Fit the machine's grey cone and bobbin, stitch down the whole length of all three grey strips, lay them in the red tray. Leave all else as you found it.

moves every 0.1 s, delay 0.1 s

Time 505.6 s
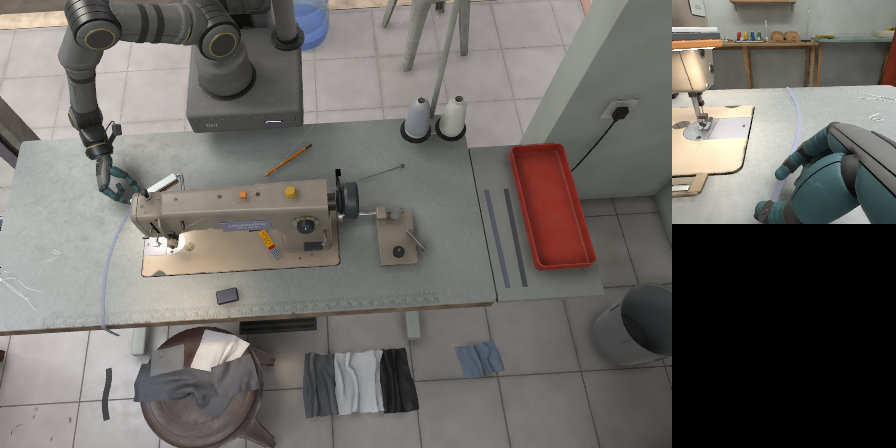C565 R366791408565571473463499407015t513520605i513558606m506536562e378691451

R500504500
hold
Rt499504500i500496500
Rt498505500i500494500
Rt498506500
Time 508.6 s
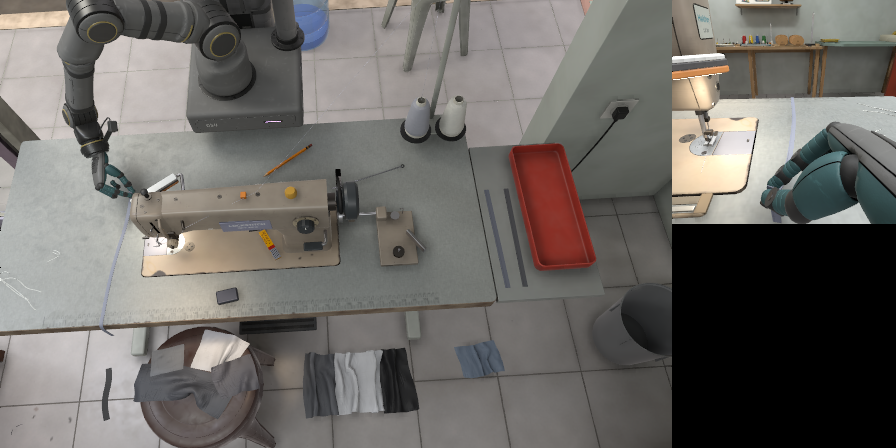C565 R367783406566571474466497406000t513531604i514544606m506537557e381686451

R501468492
R501481495499497500500
Rm500499501
hold
hold
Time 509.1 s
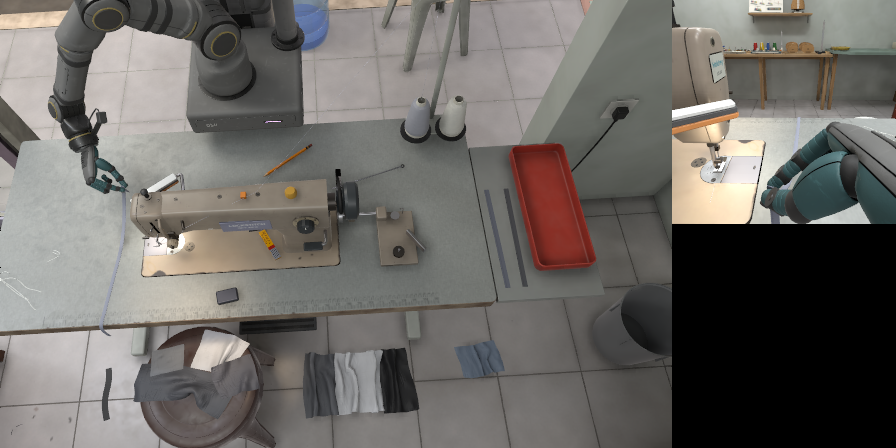C565 R367773404567570476471496404000t513531604i514544606m506537557e386680453

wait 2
R500488498
R501474497499498501500
R501456494499497501500
R502444493499495501500
R503436490499495500500
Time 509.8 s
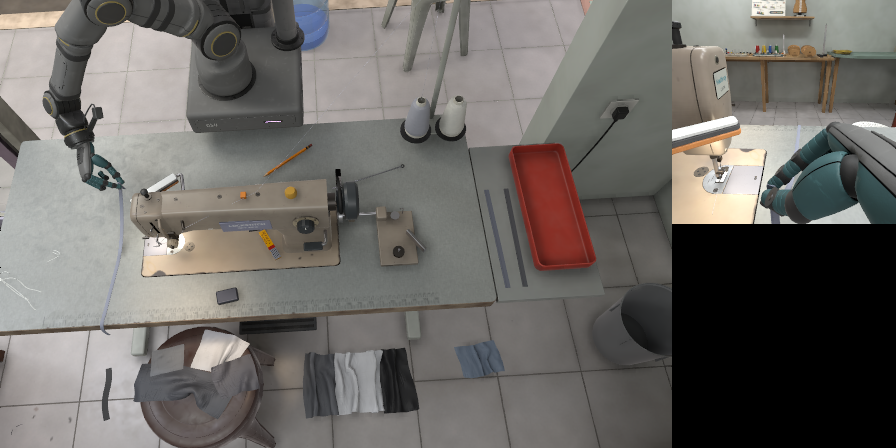C565 R368763403567571477473495404000t513531604i514544606m506536558e392674455

R505434487498494500500
R509434482498494501500
R511436478498493501500t500505499i500495498m500501499
R514437474497492502500
R515438473497492501500t500506498i501494498m500501498
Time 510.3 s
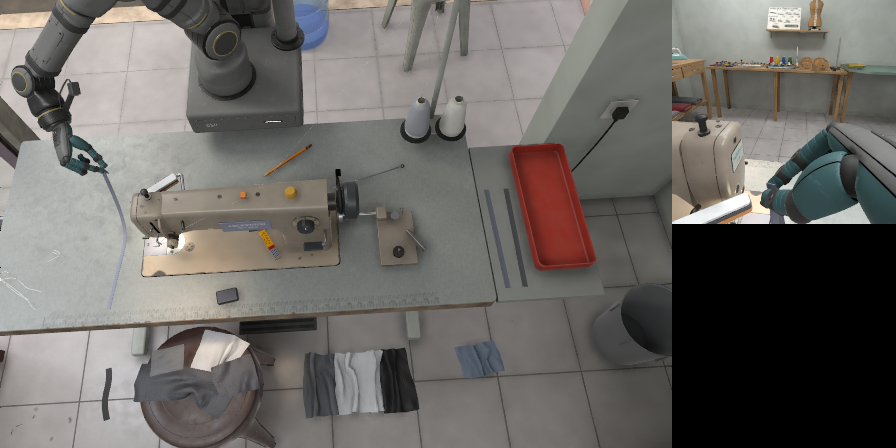C565 R371735396568571482482492402000t513531604i514544605m506537557e403666460

R517439471497492501500t500506498
R517439471497492501500
R517439471497491502500
R517440470497491502500
R517444467497492502500
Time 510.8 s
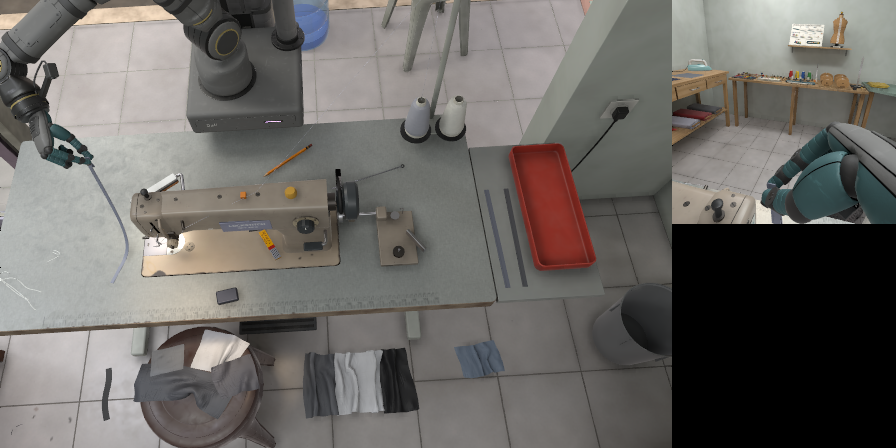C565 R377712386568572487493488401000t513531604i515544606m506538556e407665461

R517454462496493501500m500500499
R514482456495495500500
R511512451495497500500
R507536449495499500500
R505545449495500500500
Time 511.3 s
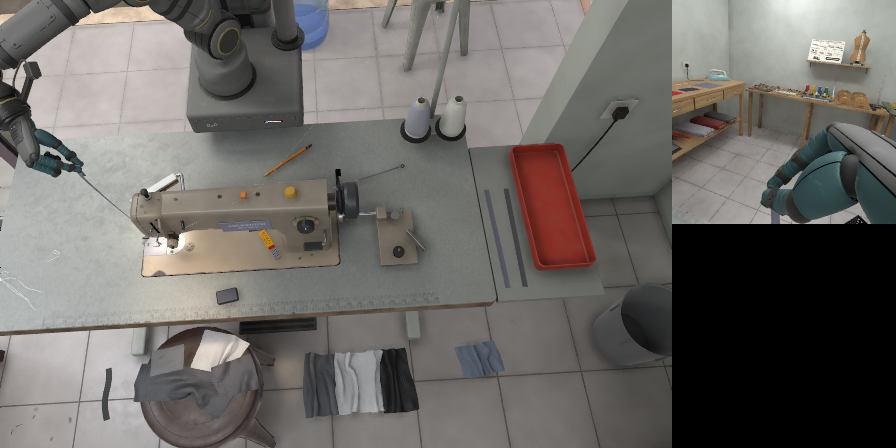C565 R383697369567573490503483402000t513531604i515544606m506538555e405668454

R505548450494500500500
R505549450494501500500
R505549450494501500500
R505549450495501500500
R504549450495501500500
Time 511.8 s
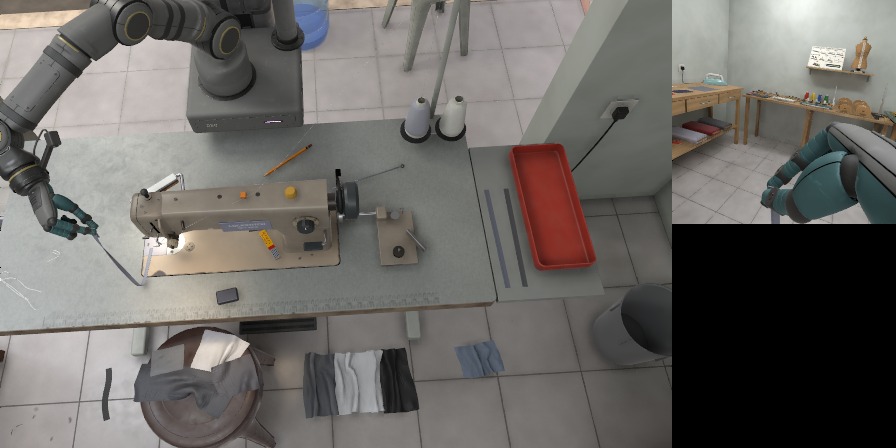C565 R386717348568572484504475403000t513531604i515544606m506537555e398679441

R505549451495501500500
R508551456495501500500
R512555464495501500500
R518559477
R522560491e505519488
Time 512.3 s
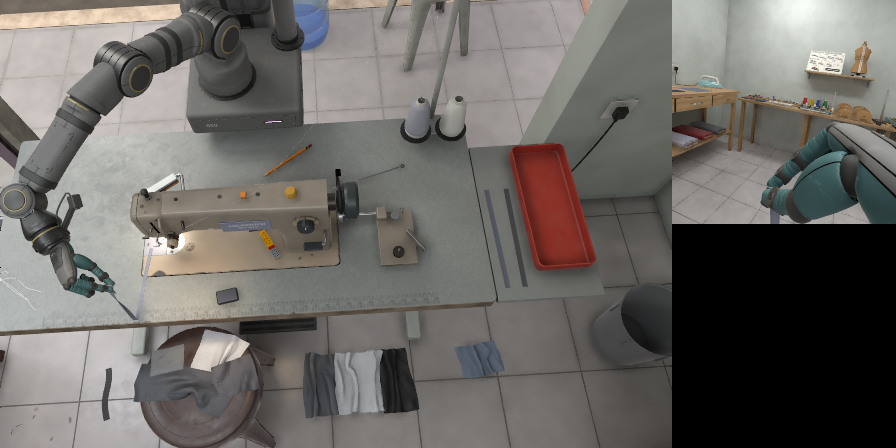C565 R389738328568571480504469405000t513531604i515544606m506537555e394701427

R519555508504500499500i500494498e505504495
R512549522511500499500
R503542532516500498500m500500501
R499539537519499498500t500505499i501495498
R498536536520499498500t500504499
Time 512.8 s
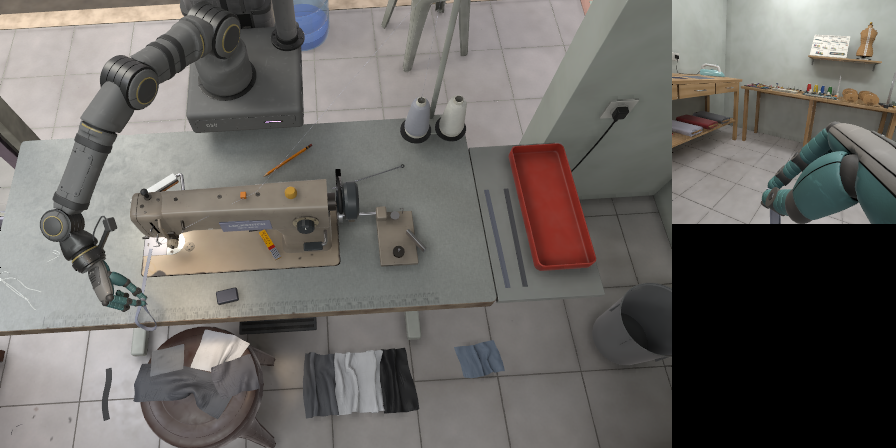C565 R395763333569571487503479402000t513531604i514544606m506537555e395703425

R498535534521499498500m500499501
R498533530522500498500m500499501
R498533527523500498500
R498531523522500497500m500500501
R499528521520500498500
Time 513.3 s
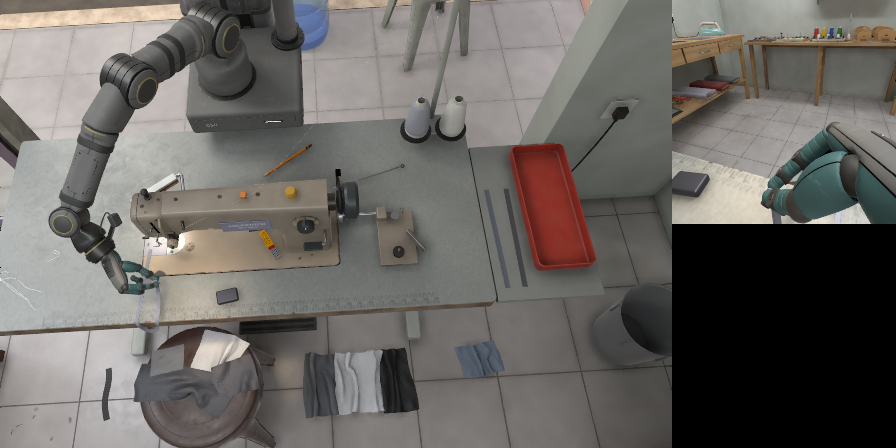C565 R395776346572569507503507400000t513531604i514544605m506537556e396704425

R498524519515501497500
R499520518510501497500
R499518517506501496500
R499516516503501496500
R499515515502501496500
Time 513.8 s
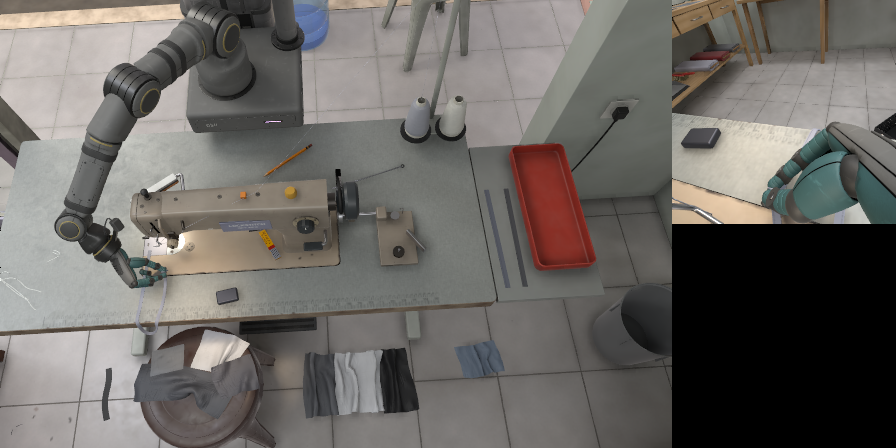C565 R394787355575562521503529404000t513531604i514544605m506537557e395709424

R499514514501501497500
R499509510
hold
hold
hold
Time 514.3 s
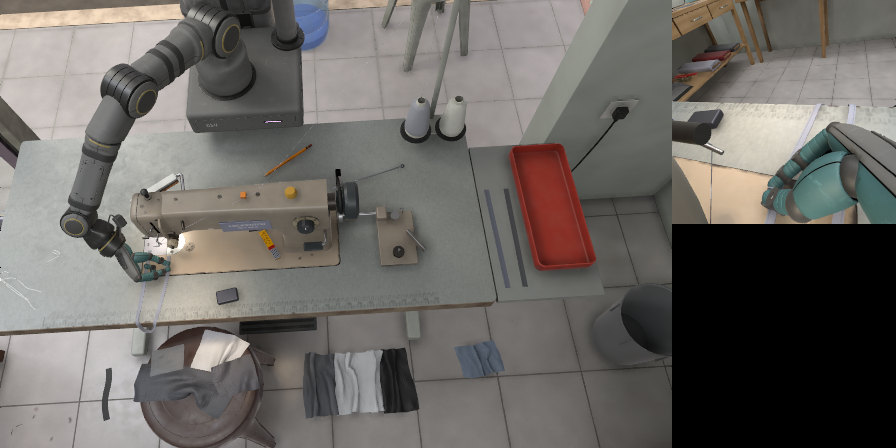C565 R394792360578560521503530405000t513531604i514544605m506537557e393710424

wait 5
R501499505
R502499510
R502499514
R501500515
R500500514
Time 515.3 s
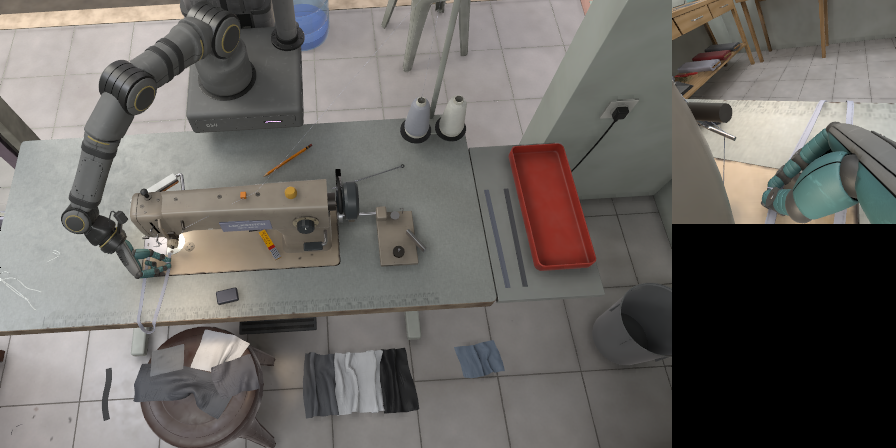C565 R394791362577560521503530404000t513531604i514544605m506537557e393708425

R500500513
R500499509
hold
Rt500502499i500498499m500500501
Rt500498500i499504500m500500504
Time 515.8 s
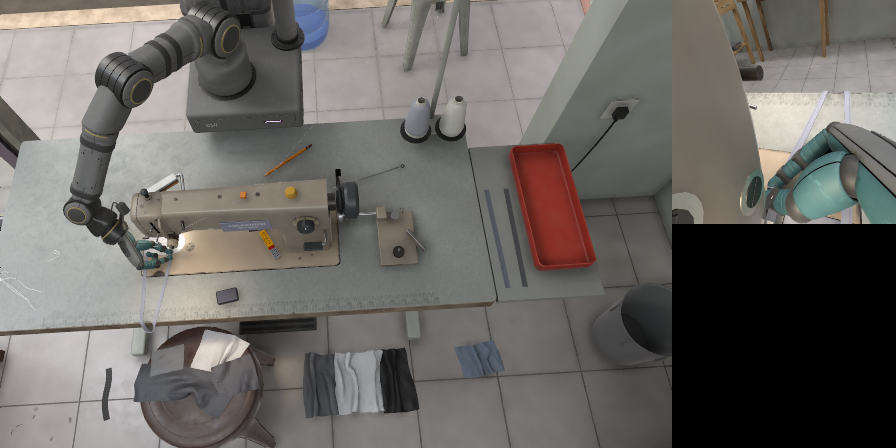C565 R394791367577560521503530405000t513531604i514544605m506537557e393704426

R500500500t500495500i499508500m500500505
Rt500495500i499508500
Rt500496500
hold
hold
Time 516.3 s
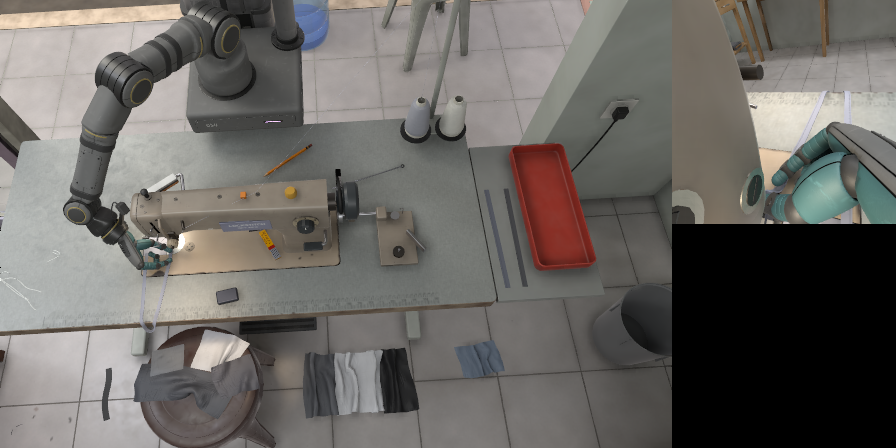C565 R394791367577560521503530405005t512527604i513551605m506537562e393704426

hold
R500499499
R500499497i499502500
R500499496
R500499496i500501500
R500499497
R500499498
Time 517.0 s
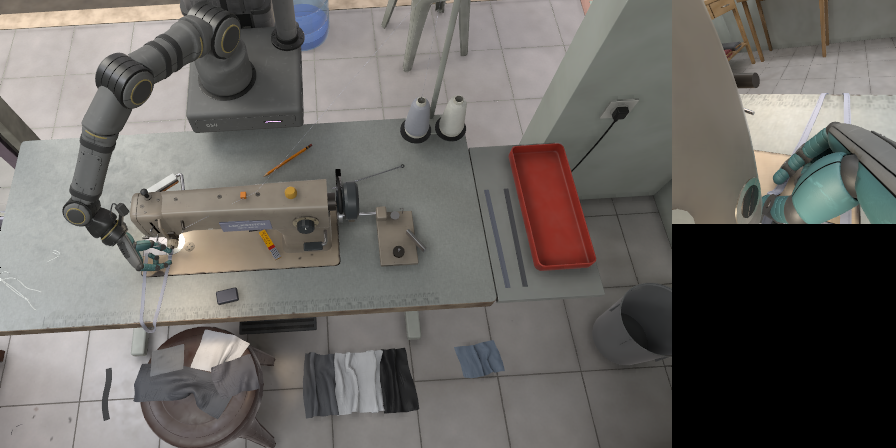C565 R394791366577560521503530405006t513526604i513553605m506537562e393705426

R500499498
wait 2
Ri500499500
hold
R500499500t500496500i500503500
R496493501498499500500t500494500i500506500
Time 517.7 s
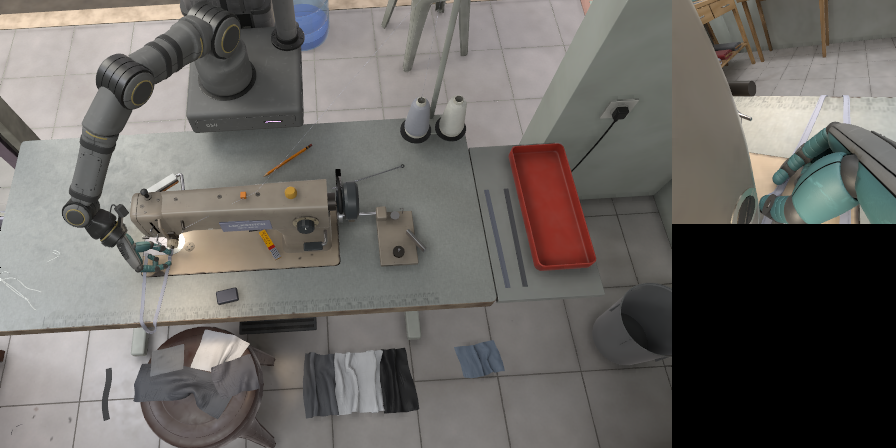C565 R394791366577560521503530405006t513526604i513552605m506537562e393705426

R490488502496498501500t500495500
R479487504491496502500
R471490506488495503500e489503507
R471495506488496503500
R477497505490497503500
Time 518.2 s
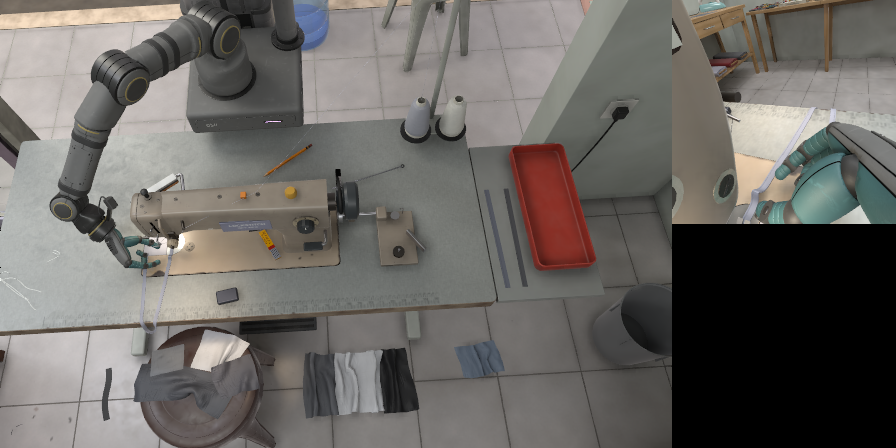C565 R387787367575564518507520402014t512521604i513558605m506537562e390704428

R487499503494498502500
hold
R498500500
hold
hold
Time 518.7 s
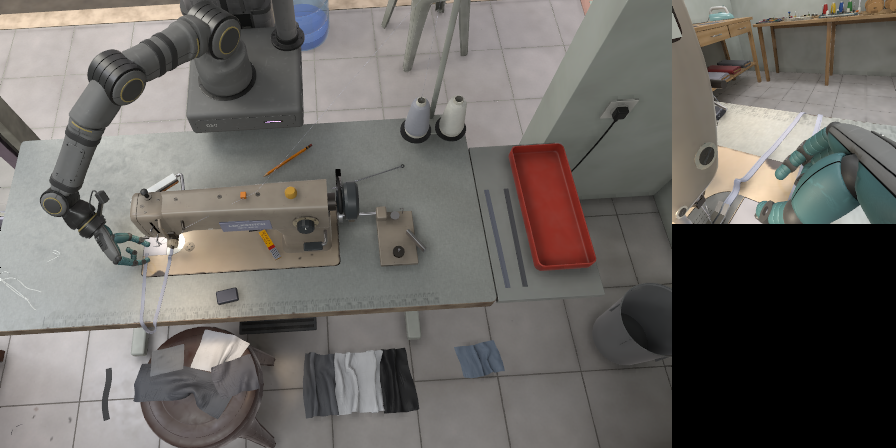C565 R382787368573566515509513401015t512521604i513558605m506537562e388706429

R506499498503502499500t500503500i499498500
R513500495507503497500t500505500i499496500
R522501492512505496500i500496500
R526504492514505495500t500504500i500495500
R525508496511504496500t500501500i500498500
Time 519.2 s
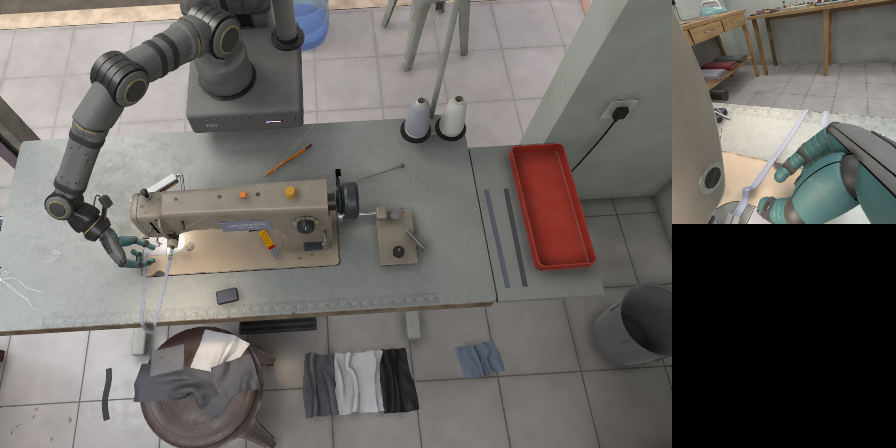C565 R387787366576563518506521402009t512525604i513555605m506537562e390706428

R521511501t501505499i501494499m500500498
R513513503t501500500i500499500m499500500
R506511502t501504499i501495499m500500499
R502508501t500499501i500501501m500500501
Rt499502500i500498500
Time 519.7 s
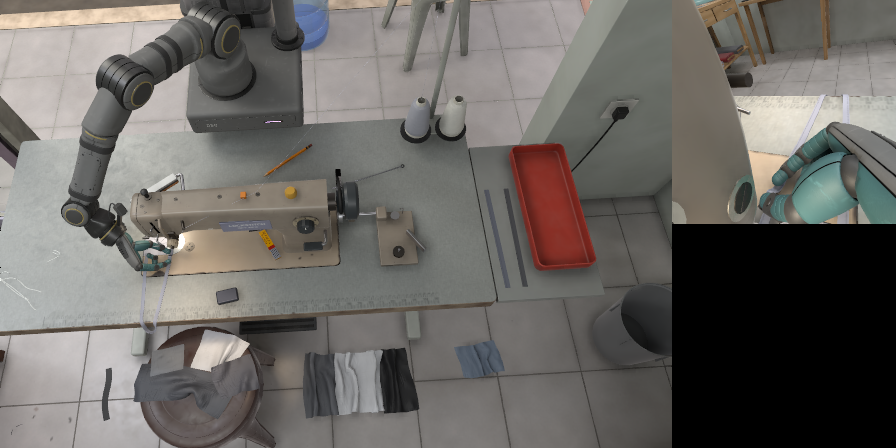C565 R394791366578559521504528404003t513528604i513550605m505537561e392706426

R498501500t499499501i499502501m500500501
R497500500
Ri499504501
R497499500t500498500i499506501
R495493499499500501500t500493500i499512500
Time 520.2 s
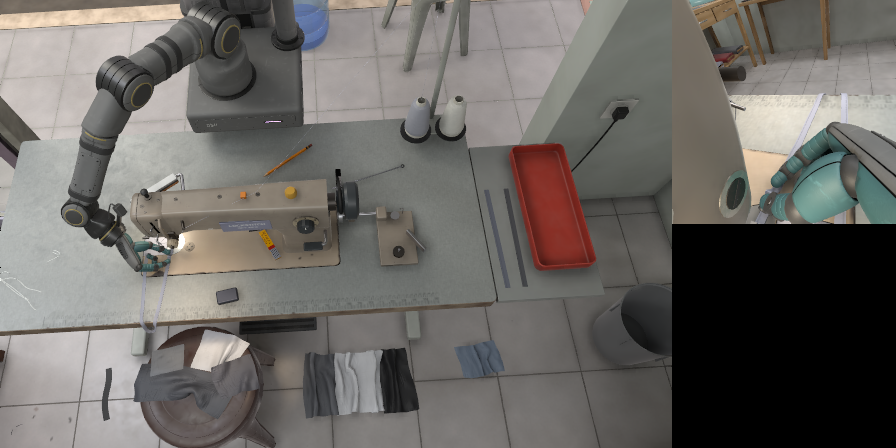C565 R393792366578559521504528404003t513527605i513549605m505537562e392707426

R490486499497499502500i499513500
R481484501492497503500i499512500
R475488505489496504500i500502500
R474493506488495504500i500497500
R479496505490496503500
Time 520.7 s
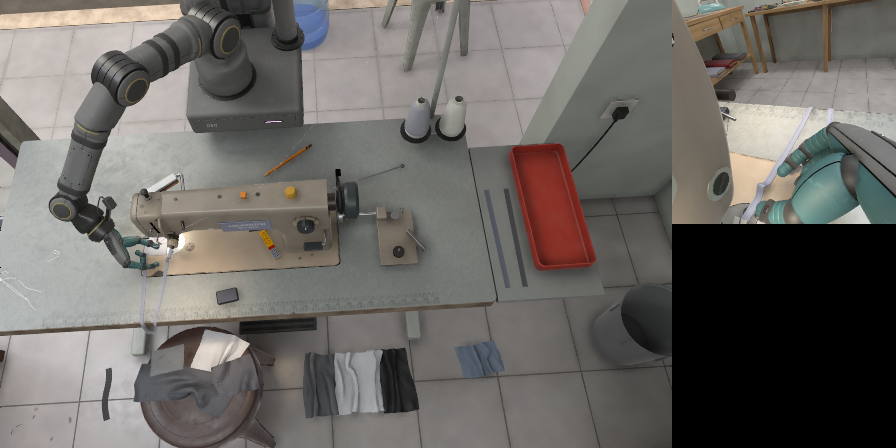C565 R385787367575564517507518402016t512521605i512561605m505537562e389705429

R488498503
hold
hold
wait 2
R506500492503501499500t500504500i500497500
R511500483507503498500t500506500i500495500
